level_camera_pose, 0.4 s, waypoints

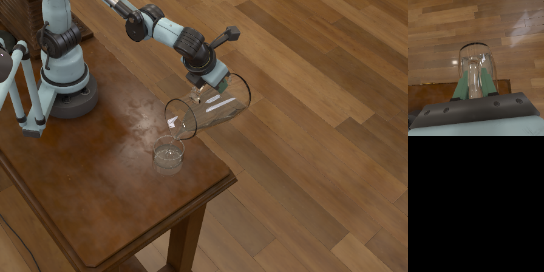R 117 748 778, 37 84 39, 73 0 -69, 25. Camera 947, 9 77 63, 99 -12 0
R529687445537584539573500431025

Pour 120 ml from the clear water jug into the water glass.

R529686444538584540573500431000
